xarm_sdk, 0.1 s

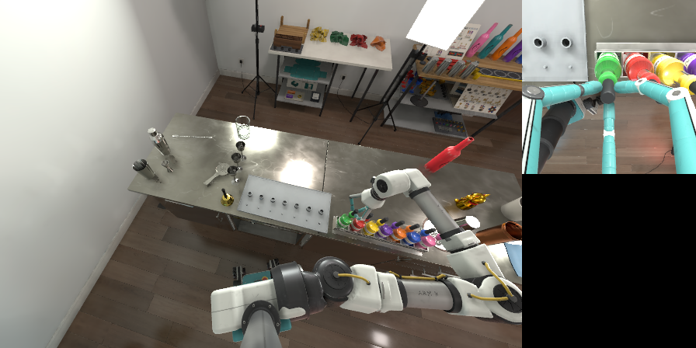R 268 -511 243, 0 0 -100, -82 -57 0, 19, tips 0 -17 199, 12 7 199, -14 8 199. Base. Camera 36 -25 1144, 49 -8 -87, -17 -98 -1
arm.set_servo_cartesian([267.8, -510.8, 242.5, -179.9, -0.1, -55.0])
arm.set_gripper_position(90)
arm.move_thumb(0.0, -16.7, 198.9)
arm.move_index(12.5, 7.3, 199.3)
arm.move_middle(-13.8, 8.0, 198.7)
base.move(0.0, 0.0, 0.0)

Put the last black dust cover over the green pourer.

arm.set_servo_cartesian([267.7, -510.2, 279.2, -179.9, -0.1, -55.0])
arm.set_gripper_position(206)
arm.move_thumb(0.0, -30.7, 198.9)
arm.move_index(26.5, 15.3, 199.3)
arm.move_middle(-25.8, 15.0, 198.7)
